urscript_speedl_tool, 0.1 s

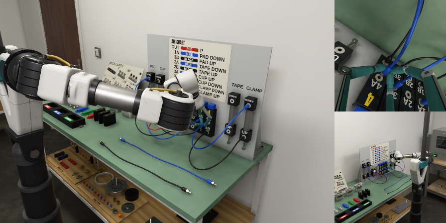R 178 528 1110, 31 87 39, -80 0 61, 8, tips 0 -17 199, 4 5 198, -6 3 198. Base. Camera 668, 1 38 92, 100 -1 0

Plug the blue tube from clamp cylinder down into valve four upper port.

speedl(in_tool([-0.022, -0.004, 0.013, -0.02, 0.01, -0.03]), a=5)
rq_move(245)
set_thumb([0.000, 0.000, 0.000])
set_index([0.000, 0.000, 0.000])
set_middle([0.000, 0.000, 0.000])
set_base([0.000, 0.000, 0.00])
